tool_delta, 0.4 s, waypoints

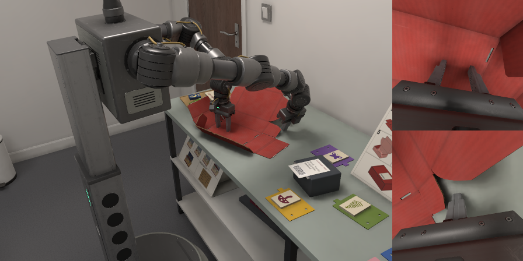R 324 789 1391, -19 91 38, 89 0 45, 0. L 59 794 1448, 0 100 0, -71 0 71, 50. Base. Camera 809, -4 48 87, 100 8 0

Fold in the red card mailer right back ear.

R514459468500500500501 L501500506500500500501 B500500500
